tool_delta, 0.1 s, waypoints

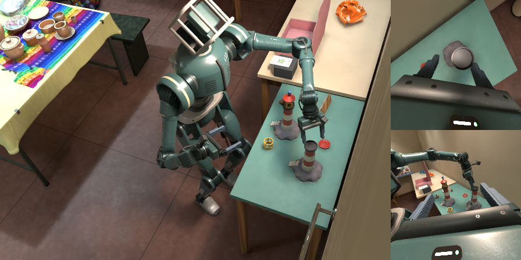R -25 1311 1029, 85 8 52, 53 -11 -84, 110. L 346 1484 1114, 11 94 -34, -96 1 -30, 76. Base. Camera 1713, -10 77 63, 99 13 0

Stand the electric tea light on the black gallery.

R500500500 L458444485506500484500 B500499500
